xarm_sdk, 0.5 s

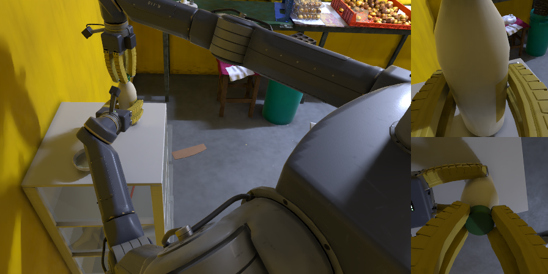R 764 39 179, -1 0 -100, 60 -80 0, 22. L 769 34 69, 69 -67 -26, -69 -72 0, 59. Camera -22 318 684, 58 -46 -68, -57 -82 6
right.set_servo_cartesian([764.4, 38.8, 178.8, -179.8, 0.6, 37.1])
right.set_gripper_position(173)
left.set_servo_cartesian([768.5, 34.3, 68.9, 179.6, -74.6, -43.6])
left.set_gripper_position(457)

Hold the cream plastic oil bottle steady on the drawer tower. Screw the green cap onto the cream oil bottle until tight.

right.set_servo_cartesian([765.3, 38.6, 176.3, -179.8, 0.6, 35.4])
right.set_gripper_position(322)
left.set_servo_cartesian([768.4, 34.3, 68.8, 179.8, -74.8, -42.8])
left.set_gripper_position(651)
